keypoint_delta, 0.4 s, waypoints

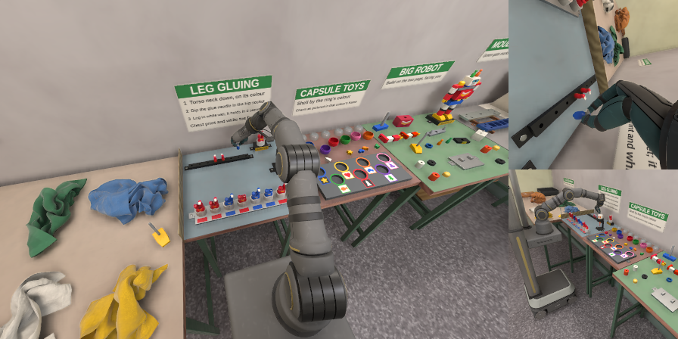R -71 545 638, -19 88 43, -91 0 -40, 0, tips 13 30 105, 13 49 106, 6 37 58. Base. Head -15 48. Camera 1442, 0 74 67, 100 0 0

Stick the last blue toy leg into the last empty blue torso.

R534474439506500501505500504t501507499i501494498m500500500 B500500500
